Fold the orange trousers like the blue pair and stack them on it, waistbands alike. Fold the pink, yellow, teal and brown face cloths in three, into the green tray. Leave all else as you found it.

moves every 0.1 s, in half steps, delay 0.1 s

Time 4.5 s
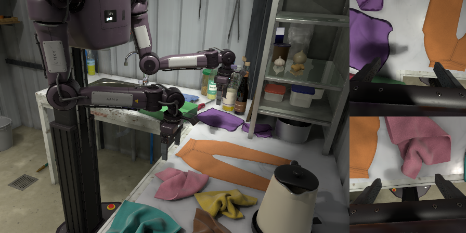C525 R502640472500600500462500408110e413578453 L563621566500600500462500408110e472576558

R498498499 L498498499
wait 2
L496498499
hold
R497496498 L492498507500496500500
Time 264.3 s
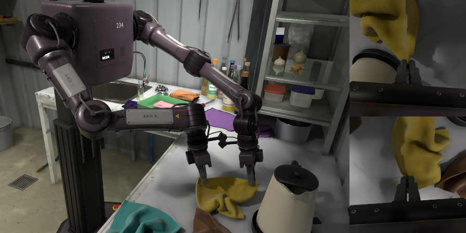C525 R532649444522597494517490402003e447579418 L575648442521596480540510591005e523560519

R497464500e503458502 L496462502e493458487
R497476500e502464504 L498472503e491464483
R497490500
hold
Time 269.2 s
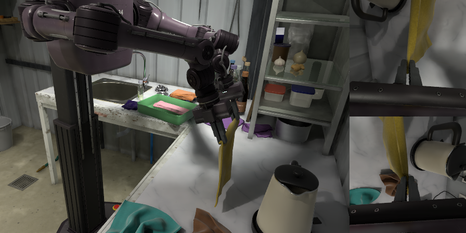C525 R542605432539591483583458463003e457521403 L561605476539591483417542536005e533545561

R496508499 L494508501
R494518501 L494518501e501498498
R494524501 L496522502e502496501
R492522501 L493520502e502494501
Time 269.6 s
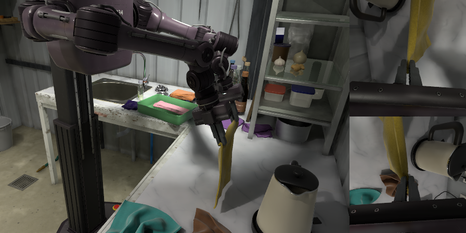C525 R542608433539591483583458463003e457522403 L561608476539591483417542536005e533545562

R479516507 L479516507e502490504
R469508511502500501500 L469508511502500501500e505484506
R462504513 L463504515e505480504
R463506515500500503500 L465504516502500501500e505480506
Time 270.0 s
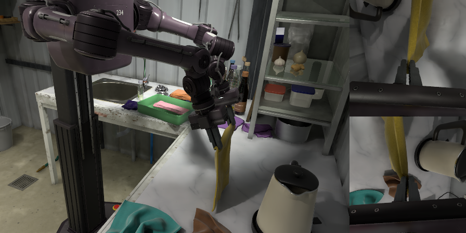C525 R537611434538591483583458462003e455524402 L556611478538591483417542537005e533542563

R465508513 L466506514500500503500e504482505
R467508513500498503500 L466508514e503480502
R467508513 L466508514502500501500e504480498
R467508513500500503500 L467508513503500502500e506484499
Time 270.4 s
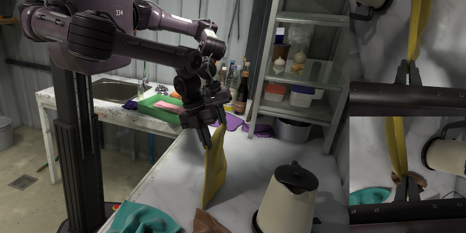C525 R530613437537592484584460463003e454524400 L549613481537591483416541537005e534537565

R469512511 L470512512e501496498
R471516511500500503500 L473516512500500503500e499502502
R473520509 L473518512500500503500e497508500
R475518509500500503500 L477516510
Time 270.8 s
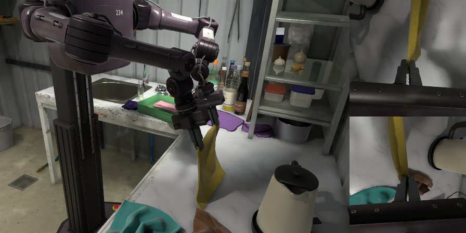C525 R524616440535592484584462462003e453526399 L543617484535592484416539537005e534537566

R484510505 L485510506502500501500
hold
L496498499
hold
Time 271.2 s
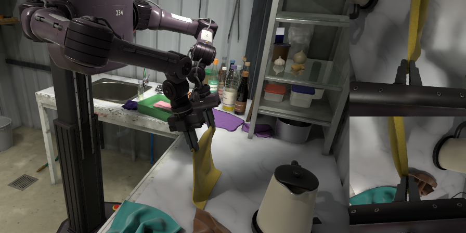C525 R522618441534593484585463462003e453527399 L541619485534593485415538537005e534538566

R496500499 L496500502
R485512506502500501500 L485512506502500501500
R470528512502500504500 L470528512502500504500
R463536515501498506500 L463534515501500506500
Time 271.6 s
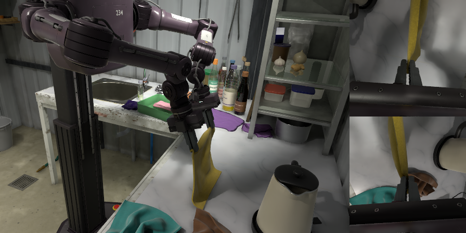C525 R520621442533593485585464462003e453529399 L539621486533593485415536538005e533539566

R463536515504498505500 L462536516504500505500
R462536516504500505500 L464536517504500505500
R463536515502500507500 L463536515504500505500
R463536515502500507500 L463536515502500507500
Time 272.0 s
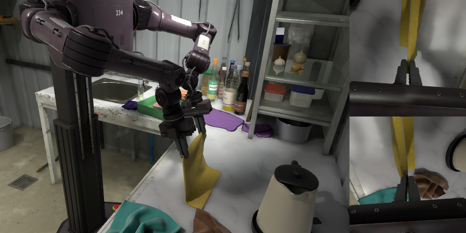C525 R512629446529595487587468461003e452534399 L531629490529595487413532538005e532543566

R463534515502500507500 L465534516502500507500
R463536515504500508500 L465534516504500508500
R463536515504500508500 L463536515504500508500
R463536515504500508500e502516507 L462536516504500508500
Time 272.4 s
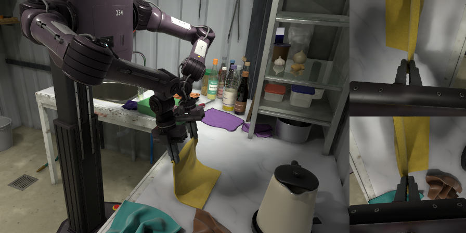C525 R505637449524597490588474460003e451539400 L524637493524597490412526539005e531547567

R462536516504500508500 L465536516504500508500
R463536515504500508500 L465536516504500508500
R463538515503500510500 L462538516504500508500e496514495
R461540515503500510500 L462538516504500508500e495514494
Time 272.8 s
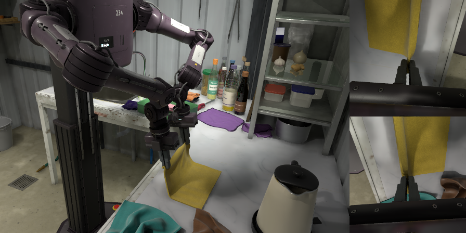C525 R497646452518598492589481460003e451543401 L516646496518598492410519540005e530551566

R463536515504500508500 L463536515504500508500e494516495
R477522510 L474522510
R489508504
L497500500
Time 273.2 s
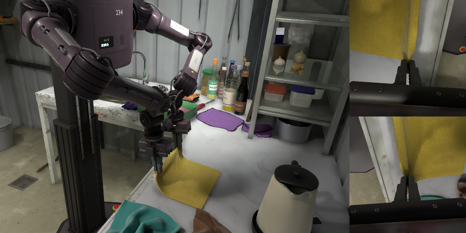C525 R491653455513599494590485459003e450547402 L510652499513599494410514540005e529553566

hold
hold
hold
R498498499 L500498500
L501498498
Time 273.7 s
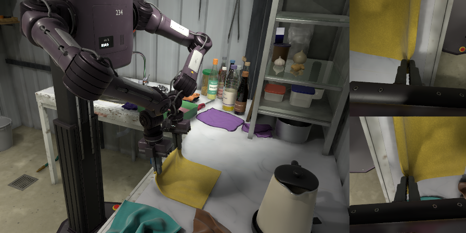C525 R491652455513599494590485459003e450547402 L510653499513599494410514540005e529553566

hold
hold
hold
R506500492502500507500 L508500496502500507500
R517500488506500512500 L519500492504498511500
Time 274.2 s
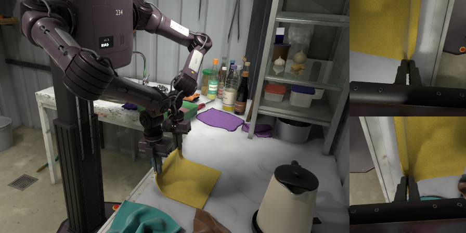C525 R491653455512599494590486459003e451547402 L510653498512599495410514540005e529553566

R520500487506500512500 L524500488506500512500
R520502487506500512500 L523502490507500513500
R519504485506500515500 L523504490507500513500
R519508485508500516500 L524506488506500515500
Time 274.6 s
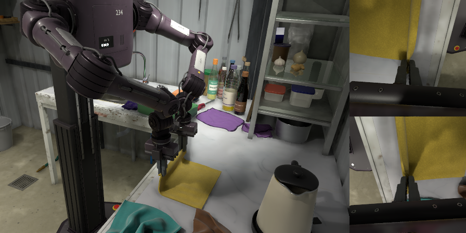C525 R496653452503600499591497459003e453546404 L516653496502600499408503540005e530553562

R519510485508500516500 L523508490508500516500
R519510485505500516500 L521510489508500516500
R517512485505500516500 L520512490508500516500
R513516487507500518500 L519516492508500516500
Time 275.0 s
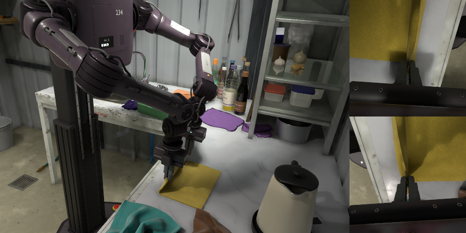C525 R502656449490599505591511459003e457548410 L522656493490599504409489540005e530554555

R511518489507500518500 L516518492508500516500
R510518487507500518500 L515518494509500515500
R509520489506500515500 L514518495507500513500
R506524492506500512500 L510522497506500512500
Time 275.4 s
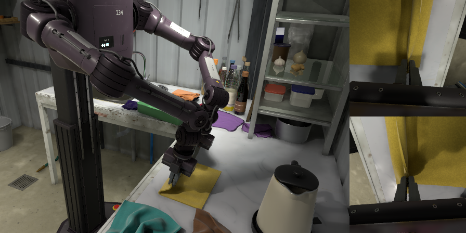C525 R505660446477597511588525460003e463551421 L526660491477597510411475539005e529556546

R501526493503498512500 L508524499506500512500
R501522493503498512500e525524598 L507522501507500511500
R502508497e516516571 L503512502
Re504508531 L500504503
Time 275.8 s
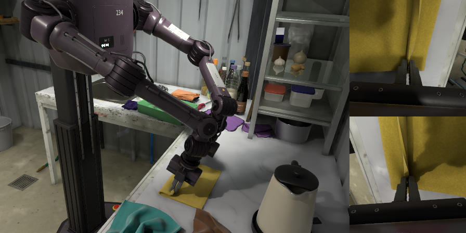C525 R507665446469594514586535462003e468556436 L528665490469594513414466538005e527558538

R492498497
hold
hold
R491498498500500500516 L498500503500500500515
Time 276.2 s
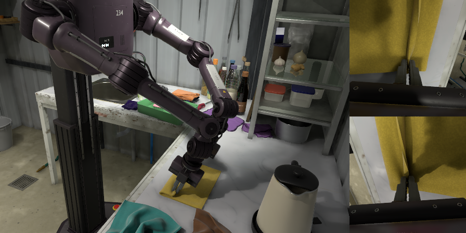C525 R507665445469594514586534462003e468556437 L528665490469594513414466538005e527558537

hold
L498498503
hold
hold
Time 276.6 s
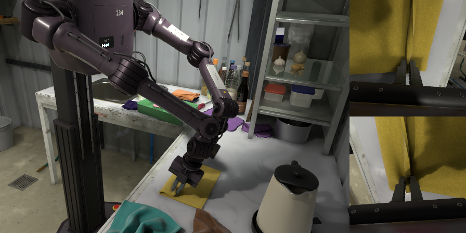C525 R507665445469594514586534462019e467556437 L528665490468594513414466537019e527559538

hold
hold
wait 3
R489496501 L496498499
R487496500
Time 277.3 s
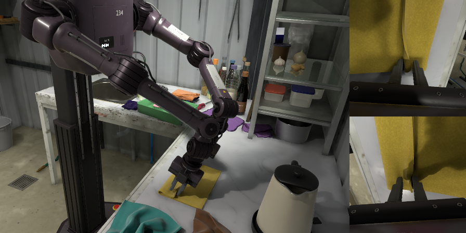C525 R507665446469594514586534462019e467556436 L528665490469594513414466538020e527559538

L494498501
hold
hold
hold
R500498497495500494500 L507498498498502493500
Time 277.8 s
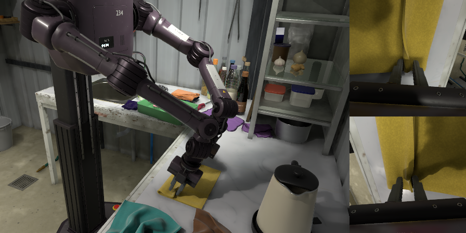C525 R506665445469594514586534462019e467556435 L528665490469594513414466538020e527559538

R509496492493500487500 L515498491494500485500
R513496490493500482500 L517496491493500482500
R516496492493500482500 L516496492493500482500
R520494490492500481500 L517496491492500481500
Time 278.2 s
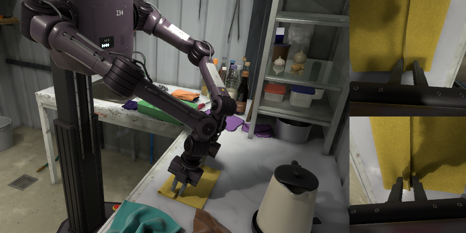C525 R509665444478597509589524461019e465553425 L531665489479597510411476539020e528557542

R523494490492500481500 L520494487491500483500
R523494490492500481500 L523494487491500483500e505488509
R521492489492500481500 L523494487492500481500
R520486487495500486500 L520486487494500485500
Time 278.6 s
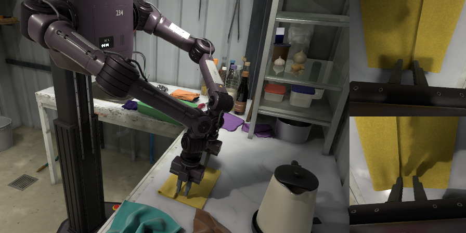C525 R515664442492600503591508460019e462551419 L536664486492600503409492540020e530555546

R520482487496500492500 L517480485496500492500
R520478487496500492500 L518478483498500493500
R520476490498500493500 L518478483498500493500
R520476487498500493500 L517476485496500492500
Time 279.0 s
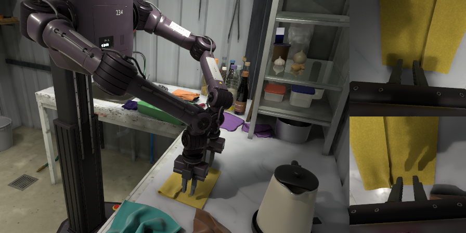C525 R520660439500600500591500459019e462548417 L541660483499600500409499540020e530553546

R517478491498500493500 L515476487496500492500
R509486495 L509486492
hold
hold
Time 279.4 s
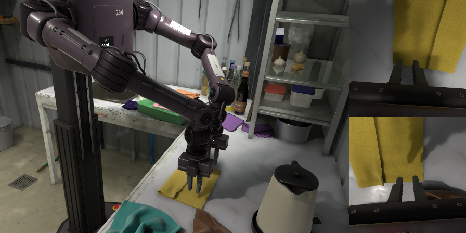C525 R524657437503600499591497459019e463547416 L544657480503600498409504540020e531552546

hold
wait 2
R500498500
hold
hold
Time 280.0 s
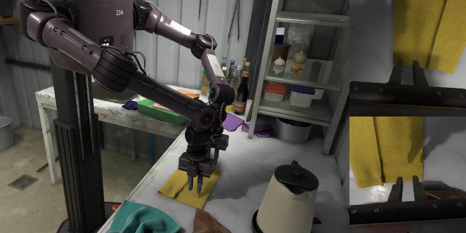C525 R524657437503600499591497459019e463547417 L544657480503600498409504540020e531552546

hold
R506502495502500504518 L506498495502500504518
R515502491503500510500 L515498491505500509500
R519502489504500511500 L520500487506500512500
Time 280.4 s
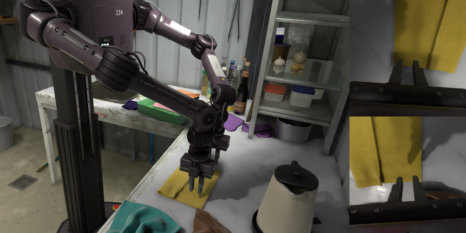C525 R526657436499600500591501459025e465548422 L546657479500600500409500540020e531552543

R516504489504500511500 L517500488504500511500
R501516488506502512500e525522592 L514498488504500508500
R505504491504502508500e518526597 L513498490504500508500
R521480496500498503500e510520579 L506498495504500505500
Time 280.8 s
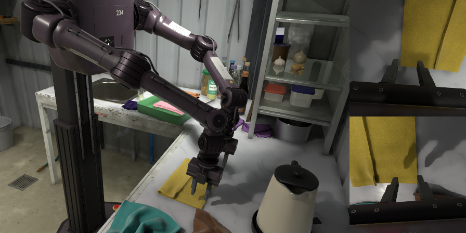C525 R529660434491599504591510459037e470552440 L550657477492600503409491540038e529552534

R513478503500498500500e504510541 L501496498
L497496500500500500500
hold
hold
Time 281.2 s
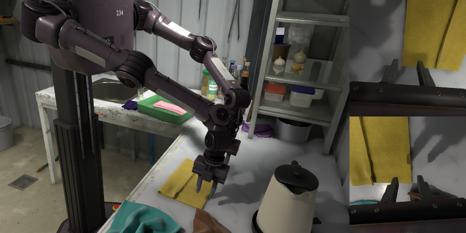C525 R532657434490599504591510460037e471553445 L551657476491599504409490540038e529552532

hold
R490498500 L497500500
R492506501e498512499 L497510500e495510486
R492522501e500528500 L497524500e495526486
